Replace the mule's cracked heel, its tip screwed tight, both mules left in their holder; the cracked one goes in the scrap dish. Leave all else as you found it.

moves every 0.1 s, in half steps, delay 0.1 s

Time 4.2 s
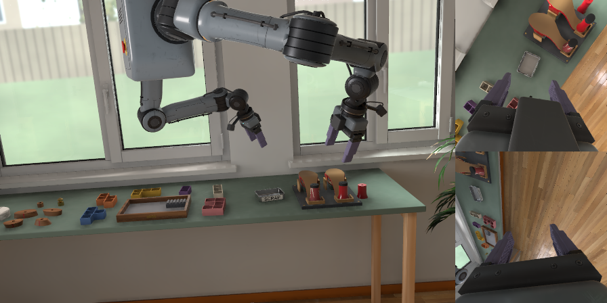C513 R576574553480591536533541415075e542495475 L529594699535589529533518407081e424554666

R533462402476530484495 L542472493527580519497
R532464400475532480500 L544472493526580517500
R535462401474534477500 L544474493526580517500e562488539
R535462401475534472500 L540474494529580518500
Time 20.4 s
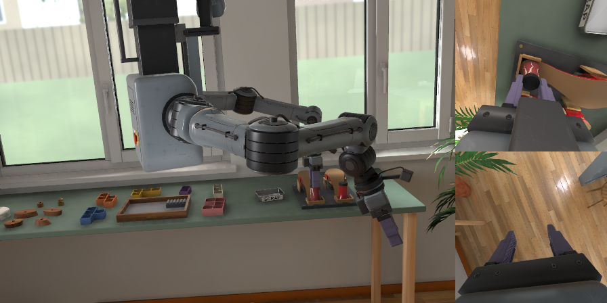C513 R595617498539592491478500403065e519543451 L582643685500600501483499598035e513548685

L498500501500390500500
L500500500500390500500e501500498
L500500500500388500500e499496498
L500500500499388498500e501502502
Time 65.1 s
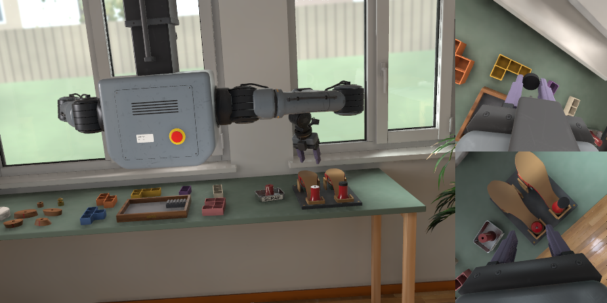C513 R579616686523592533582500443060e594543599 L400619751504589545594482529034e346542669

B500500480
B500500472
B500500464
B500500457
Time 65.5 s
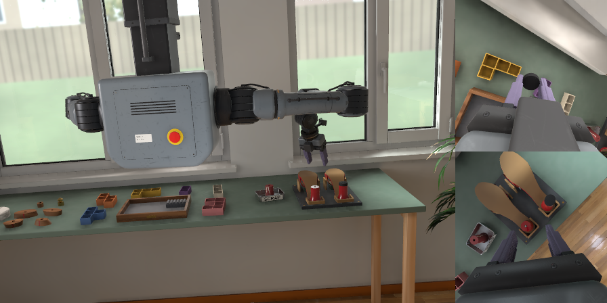C513 R586616677525592531578500438060e595543590 L412619754507589545596482522034e351542675

B500500450
B500499444
B500499438
B501500433
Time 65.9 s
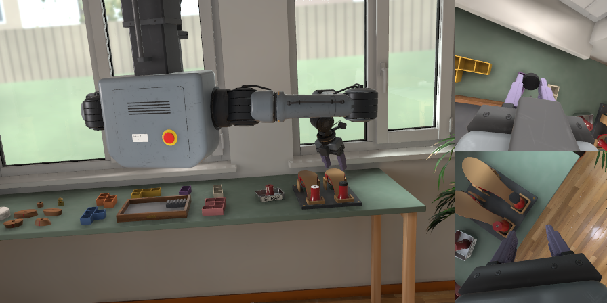C513 R602616649530592526565500424060e594543560 L445619758515589542598482504034e372542693

B501500429
B500500425
B500500422
B500500421
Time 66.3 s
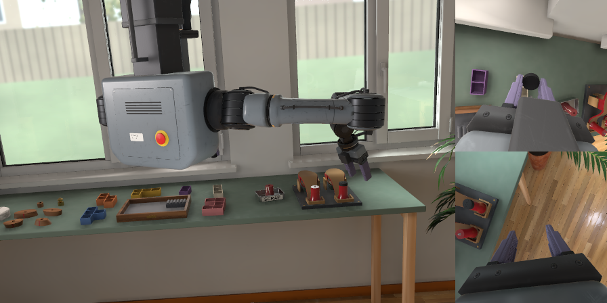C513 R613616617535592520548500412060e589543536 L481619755523589539597482484034e392541704

B500499420
B500499420
B500500421
B500500423
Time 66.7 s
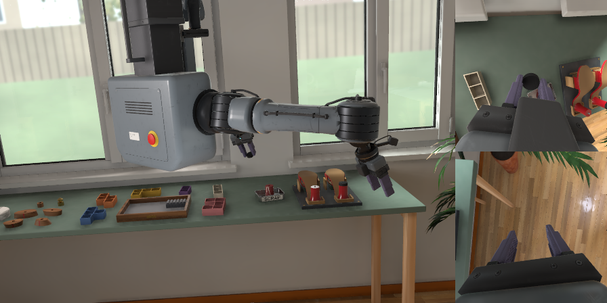C513 R617616575539592510525500403060e574543502 L524619741532589532590482461034e425541714

B500500425
B501500428
B501499433
B500499438
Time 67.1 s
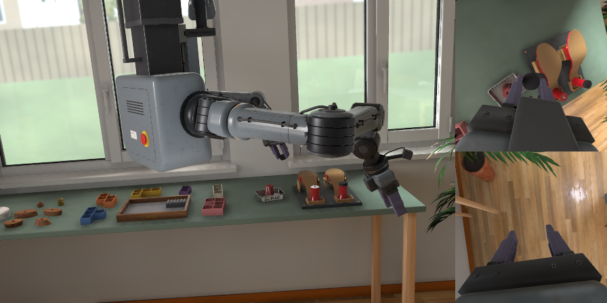C513 R610616533540592500500500400060e546543470 L562619717539589523577482439034e464541715

B500500443
B500500449
B500500456
B500500463
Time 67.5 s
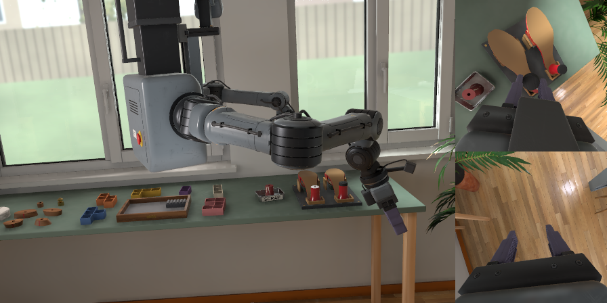C513 R600616507540592494484500401060e527543456 L583619697542589516566482428034e486541711

B500500471
B500500479
B500500487
hold
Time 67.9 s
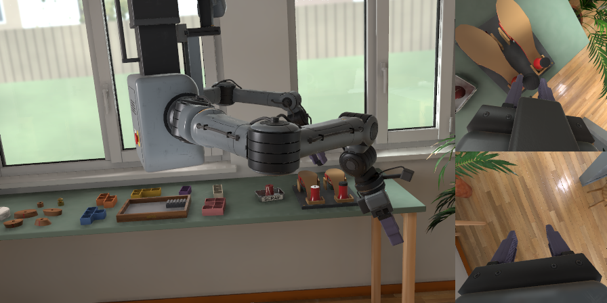C513 R595616497539592491477500403060e519543451 L590619688543589513561482423034e494541709

hold
hold
hold
hold
L496506499495494506500
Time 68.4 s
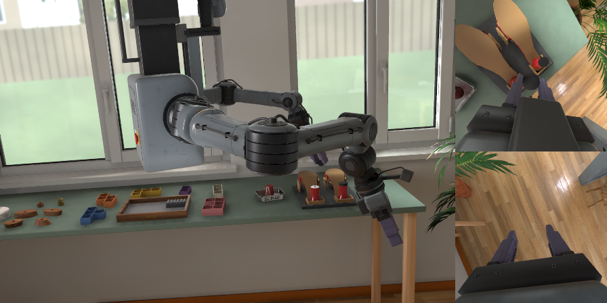C513 R595616497539592491477500403060e518543451 L591619687543589513561482423034e495542708

L491512499492490513500
L487516498488484521500
L482520497485480526500
L482524497486478528500
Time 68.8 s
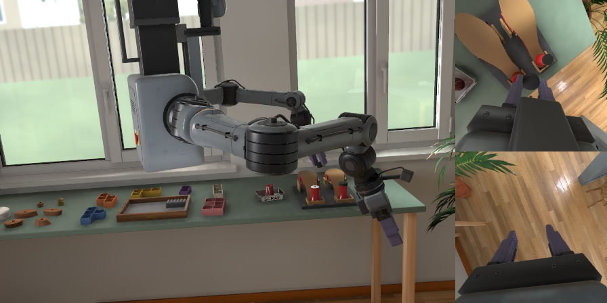C513 R595616497539592491477500403060e518543451 L589621687534594510568483429034e498542706

L480524498486476528500
L482522497487476527500
L482520497489478526500e540496452
L486516496494484521500e537492457
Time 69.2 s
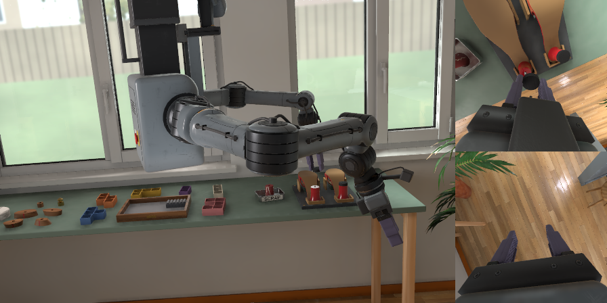C513 R595616497539592491477500403060e518543451 L585626686512599503583492444034e506544697

L491508499497488516500e526496463
Le512498479
hold
hold
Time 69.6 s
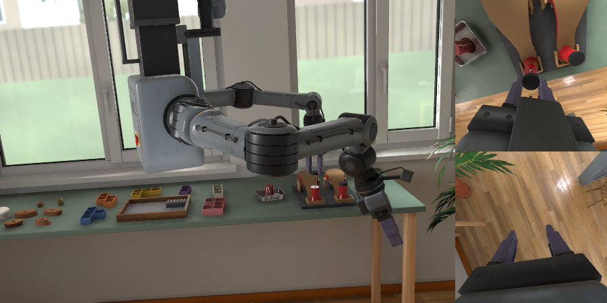C513 R595616497539592491477500403060e518544451 L582629686500600500588500452034e512543690

hold
L499516498
L499532498
L499544498
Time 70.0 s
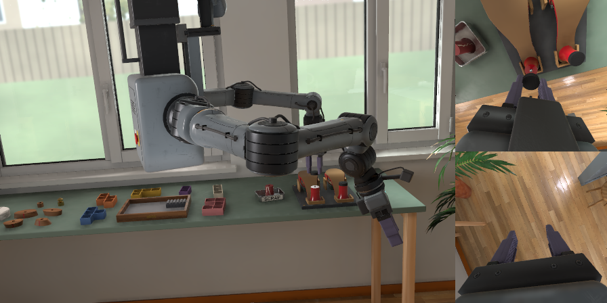C513 R595616497539592491477500403060e518543451 L582631686500600500588500452034e512545689

L499544498
L499536498
L500524500
L501512502
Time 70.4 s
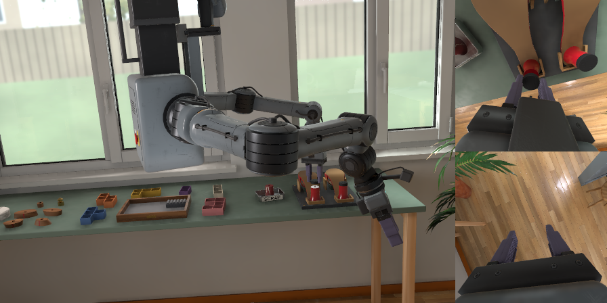C513 R595616497539592491477500403060e518543451 L582639685500600500588500452034e513549688

hold
hold
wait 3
L500502500
L500504500
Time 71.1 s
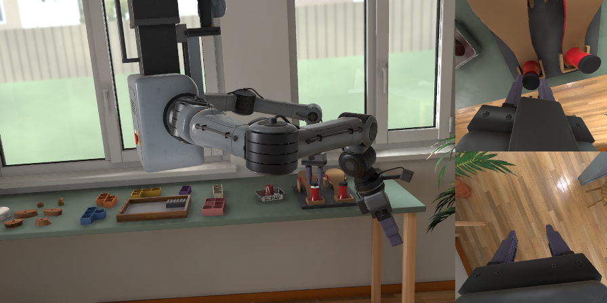C513 R595616497539592491477500403060e518543451 L582641685500600500588500452034e513549687

L500506500
L500504500
L500504500
L498504501
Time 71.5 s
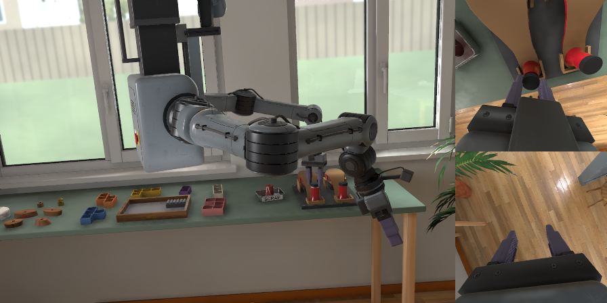C513 R595616497539592491477500403060e518543451 L582642685500600500588500452034e513550687

L498506501
hold
L500500500
hold
hold
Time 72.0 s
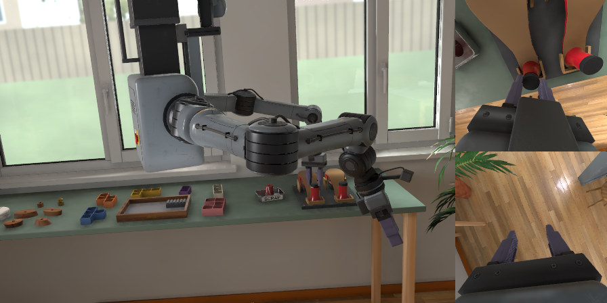C513 R595617497539592491477500403060e518543451 L582642685500600500588500452034e513550687

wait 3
L498500501500512500500
L498502501500526500500
L500502500501546502500
L500502500501566502500
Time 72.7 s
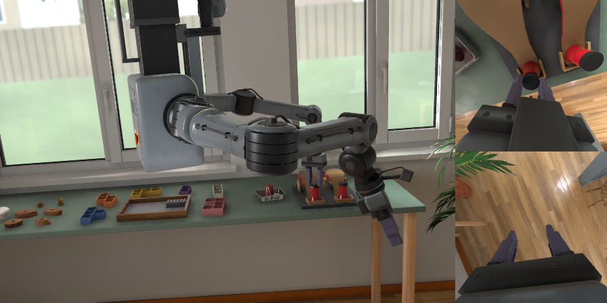C513 R595616497539592491477500403060e518543451 L582642685500600500580500440034e513549687

L500502500500586500500
L500502500500602500500
L500502500500608500500e501474497
L500502500500610500500
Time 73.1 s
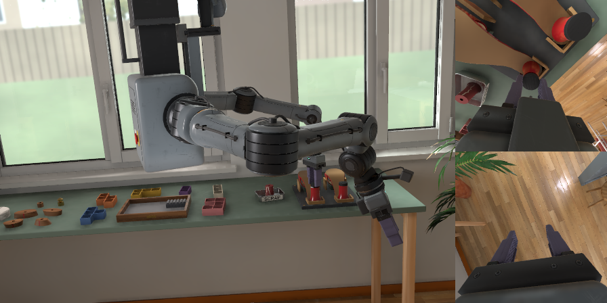C513 R595616497539592491477500403060e518543451 L582642686500600500533500405034e513547687

L500502500501610502500
L499502498502608499500
L499502498500608500500
L500502500500610500500
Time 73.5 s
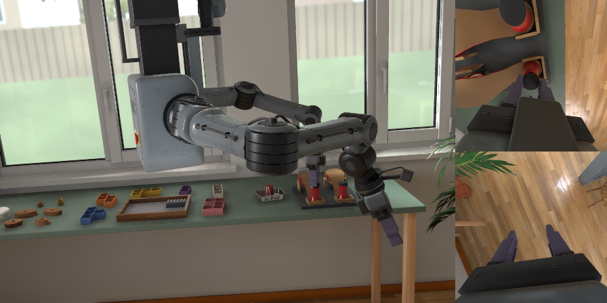C513 R595616497539592491477500403060e518543451 L582642686500600500442500419034e514541686

L500502500502610499500e500498500
L500502500502608499500
L500502500500610500500e500504500
L500502500500610500500
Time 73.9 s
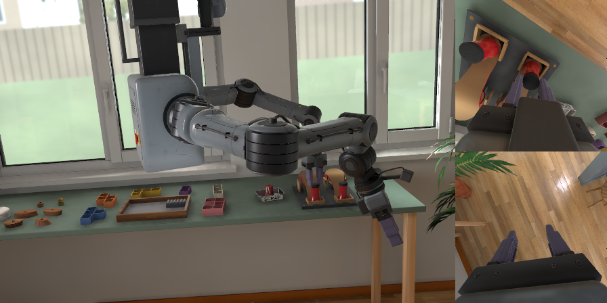C513 R595616497539592491477500403060e518543451 L582642686500600500402500479034e514540686

L500502500500608500500e500502500
L500502500500608500500e501508502
L498502501500610500500e499502503
L498502501500610500500e496500501
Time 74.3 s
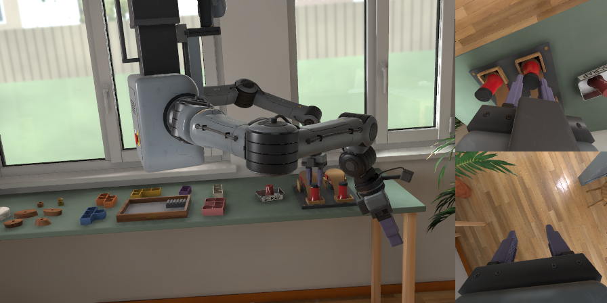C513 R595617497539592491477500403060e518543451 L582642686500600500420500560034e514541686

L498502501500608500500e497504503
L500502500500608500500e500502500
L500502500500610500500e500502500
L500502500500610500500
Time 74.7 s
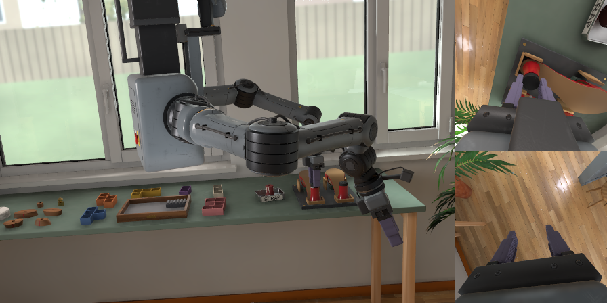C513 R595616497539592491477500403060e518543451 L582642685500600500502500600034e514541686

L498502501500608500500e501496502
L498502501500606500500e499504503
L499502503500594500500e499506503
L501502502500574500511
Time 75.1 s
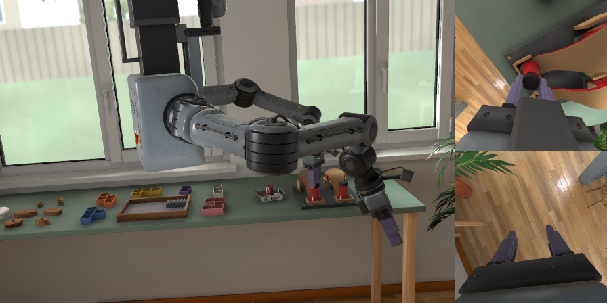C513 R595616497539592491477500403060e518543451 L582642685500600500568500573034e514540686

L500502500500542500500
L500502500
hold
hold
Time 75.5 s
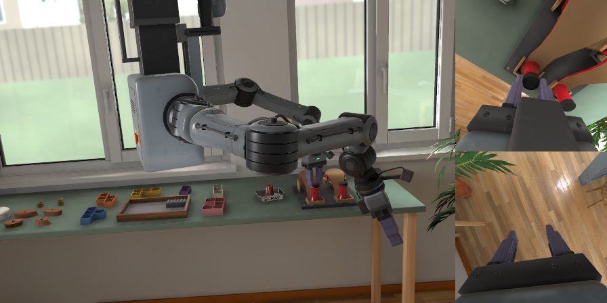C513 R595616497539592491477500403060e518543451 L582642686500600500590500544037e514540686

hold
L502498499500494500500
L500498500500470500500
L500500500500440500500
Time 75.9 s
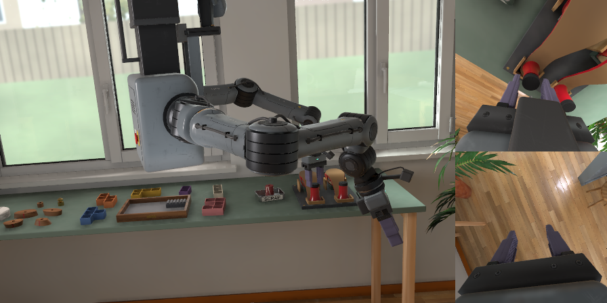C513 R595616497539592491477500403060e518543451 L582642685500600500587500549045e514540686

L500502500500412500500
L500500500500396500500
L500500500500390500500
L500500500500388500500
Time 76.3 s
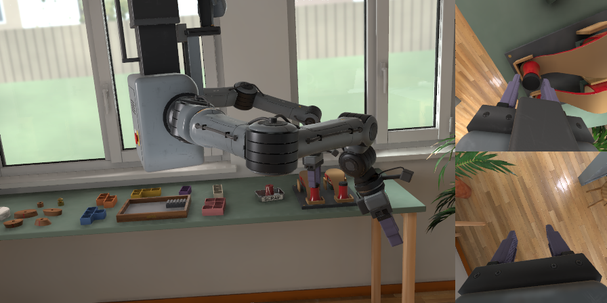C513 R595616497539592491477500403060e518543451 L582642685500600500535500594045e513545687

L500500500500388500500
L500500500500388500500
L498502501500390500500e498510501
L498500501500390500500e500500500
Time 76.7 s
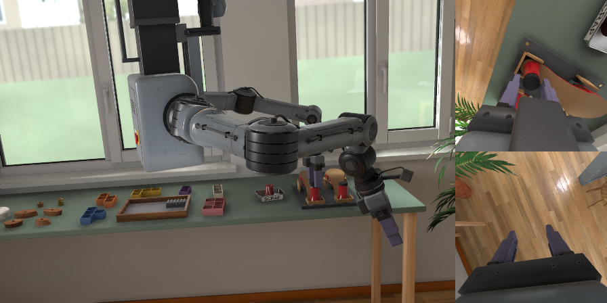C513 R595616497539592491477500403060e518543451 L582642685500600500451500587045e513549687

L500500500500388500500e502496499
L502500499500388500500
L500498500500388500500e502502499
L500500500500388500500e502494499
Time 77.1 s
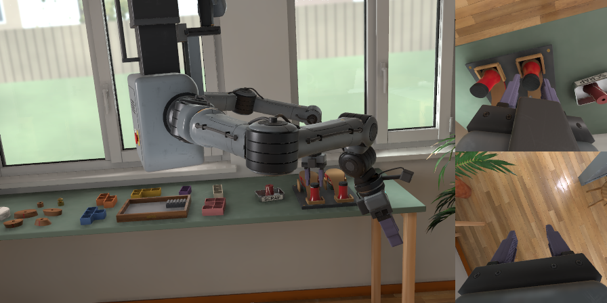C513 R595617497539592491477500403060e518543451 L582642685500600500405500530045e513549687

L500500500500388500500e502498499
L500500500500388500500e499500498
L500500500500388500500e499500498
L500502500500390500500e499498498
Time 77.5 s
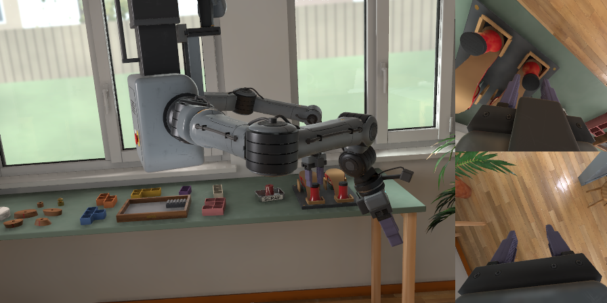C513 R595616497539592491477500403060e518543451 L582642686500600500422500437045e513549687

L500500500500390500500e497500499
L500498500498388501500e497502499
L500500500498388501500e497500499
L500502500500388500500e500498500
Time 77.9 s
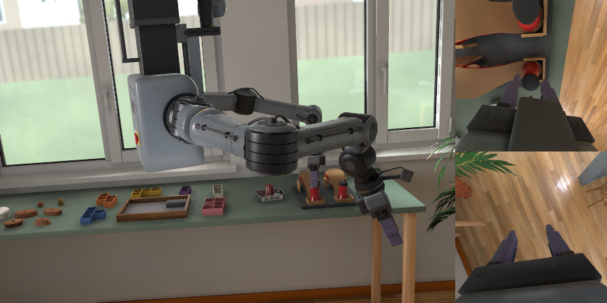C513 R595616497539592491477500403060e518543451 L582642686500600500486500401045e513549687

L499500498500388500500
L499500498500392500500
L501500502500406500500e498508501
L501500502500426500475
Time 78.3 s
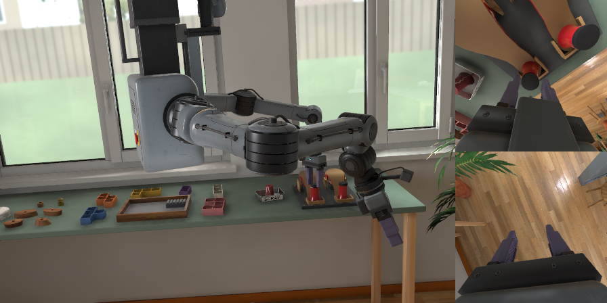C513 R595616497539592491477500403060e518543451 L582642685500600500566500425045e513551687

L500500500500458500500
L497502499500486500500
L500500500
hold
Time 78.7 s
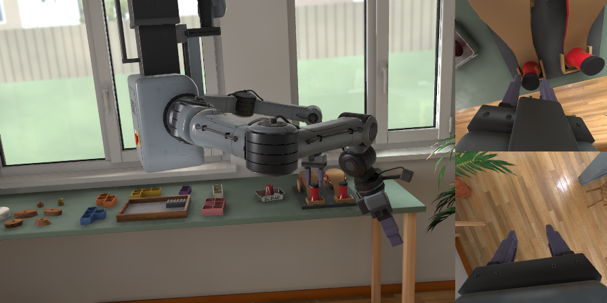C513 R595616497539592491477500403060e518544451 L582643685500600500588500453035e512552687

hold
hold
hold
L500498500500532500500
L500498500500566500500
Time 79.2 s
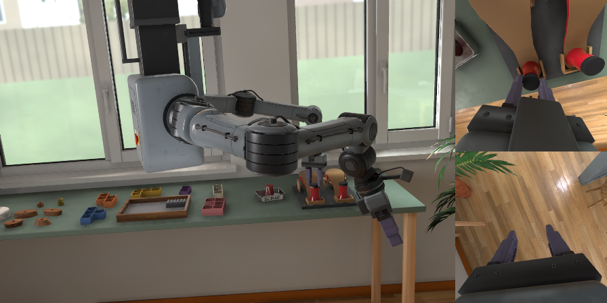C513 R595616497539592491477500403060e518544451 L582643685500600500583500444035e513551687

L500500500500588500500
L500500500500604500500
L500498500500610500500
L502500499500612500500e503474495
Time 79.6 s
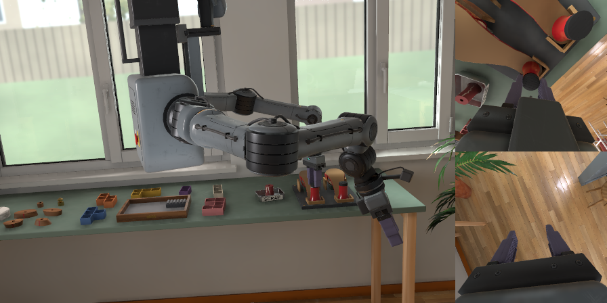C513 R595616497539592491477500403060e518544451 L582643685500600500521500402035e513548687

L502500499500612500500
L500500500500610500500
L500500500500610500500
L500500500500612500500
